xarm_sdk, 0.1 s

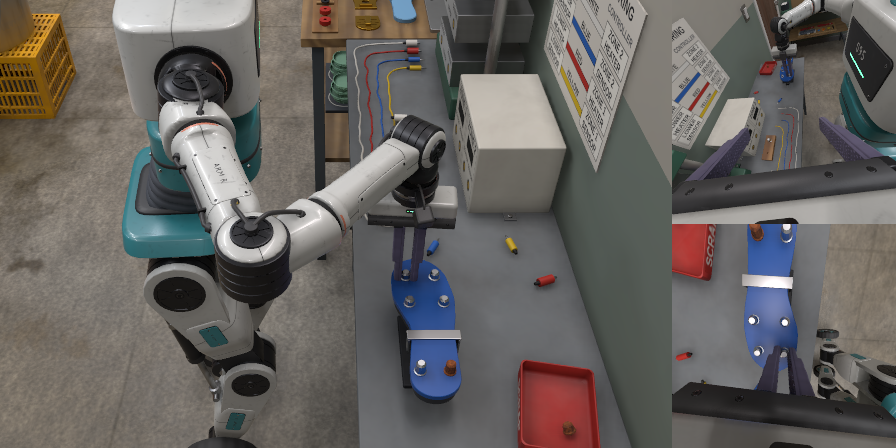R 365 -339 94, 0 0 -100, -99 16 0, 15. L 318 175 362, 18 -73 -66, -98 -14 -12, 128. Base. Camera 185 -1132 956, 6 73 -69, 100 -8 0
right.set_servo_cartesian([365.4, -339.4, 93.8, -179.8, -0.1, -99.4])
right.set_gripper_position(96)
left.set_servo_cartesian([317.8, 174.8, 361.7, -170.0, -48.2, -89.5])
left.set_gripper_position(850)
base.move(0.0, 0.0, 0.0)

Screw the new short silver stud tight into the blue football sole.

right.set_servo_cartesian([365.2, -339.4, 93.5, -179.8, -0.1, -120.8])
right.set_gripper_position(163)
left.set_servo_cartesian([317.8, 174.8, 361.6, -170.1, -48.2, -89.4])
